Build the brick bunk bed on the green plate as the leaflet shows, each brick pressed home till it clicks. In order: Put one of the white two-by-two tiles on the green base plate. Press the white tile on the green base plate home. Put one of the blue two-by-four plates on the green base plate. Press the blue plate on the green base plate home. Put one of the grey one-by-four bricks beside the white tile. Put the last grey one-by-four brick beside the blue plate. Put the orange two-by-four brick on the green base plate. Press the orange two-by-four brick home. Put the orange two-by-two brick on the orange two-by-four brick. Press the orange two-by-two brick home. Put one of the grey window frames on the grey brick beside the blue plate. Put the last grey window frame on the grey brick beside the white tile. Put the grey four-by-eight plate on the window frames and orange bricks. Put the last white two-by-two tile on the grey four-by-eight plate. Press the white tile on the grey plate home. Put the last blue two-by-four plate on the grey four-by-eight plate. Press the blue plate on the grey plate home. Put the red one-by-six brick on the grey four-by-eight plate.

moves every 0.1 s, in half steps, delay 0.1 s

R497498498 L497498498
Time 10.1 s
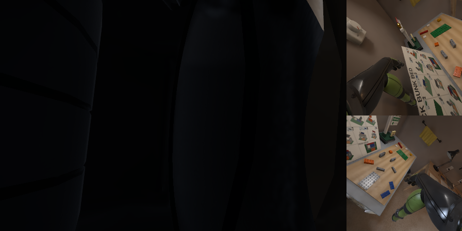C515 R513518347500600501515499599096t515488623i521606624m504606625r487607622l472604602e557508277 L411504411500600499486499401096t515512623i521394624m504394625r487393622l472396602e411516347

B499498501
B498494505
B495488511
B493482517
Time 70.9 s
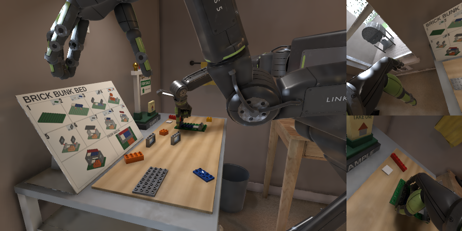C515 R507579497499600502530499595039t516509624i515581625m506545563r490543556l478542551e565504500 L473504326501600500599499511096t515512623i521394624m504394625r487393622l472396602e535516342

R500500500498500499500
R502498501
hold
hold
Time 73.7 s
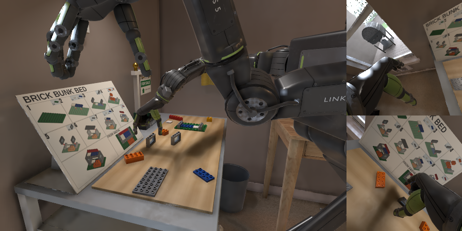C515 R471566425501600501400501500055t515499624i515595625m506544574r490540566l478539559e542500485 L473504326501600500599499511096t515512623i521394624m504394625r487393622l472396602e535516342

R457514413499436502500e458508451
R462526424499444502500
R477536451499464502500
R492538480497486501500
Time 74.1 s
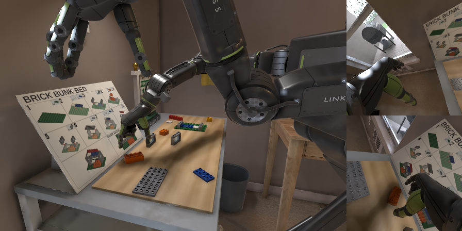C515 R463570409500600502408501460055t515499624i515595625m506544574r490540566l478539559e533501474 L473504326501600500599499511096t515512623i521394624m504394625r487393622l472396602e535516342

R499524497
R503506499
R503498499
hold
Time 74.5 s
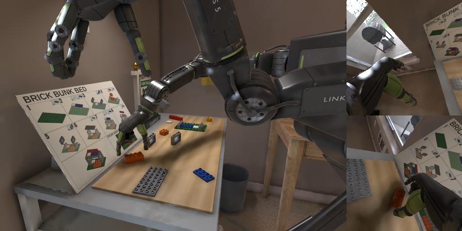C515 R462575406500600501411501454055t515499624i515595625m506544574r490540566l478539559e532504472 L473504326501600500599499511096t515512623i521394624m504394625r487393622l472396602e535516342

hold
hold
R502512504t500512500i500488500
R504526505
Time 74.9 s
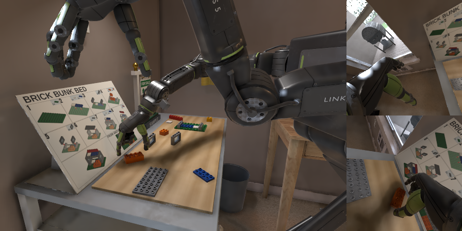C515 R462576406500600500411500454055t515499624i515594625m506544574r490540566l478539559e532504472 L473504326501600500599499511096t515512623i521394624m504394625r487393622l472396602e535516342

R504528505t500511500i500489500
R503522499t499500500i500499500
Rt500507500i501493500m500500499r500500499
Rt501509500i501491500m500500497r500500497l501500498
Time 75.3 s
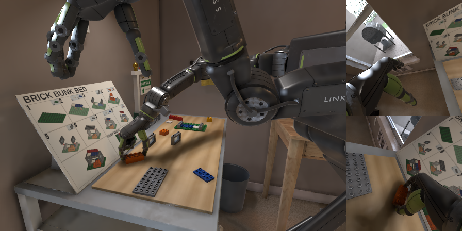C515 R462582407500600501411501454041t515508625i515584625m506544574r490540566l478539559e532507472 L473504326501600500599499511096t515512623i521394624m504394625r487393622l472396602e535516342

Rt501511500i501490500
Rt501512499i501489499m500500497r500500497l500500497
R503498499t501514499i501488499m500500497r500501498
R503494499t501515499i501486499r500501498l500501498
R505470503t501515499i501485499m500500498r500501498
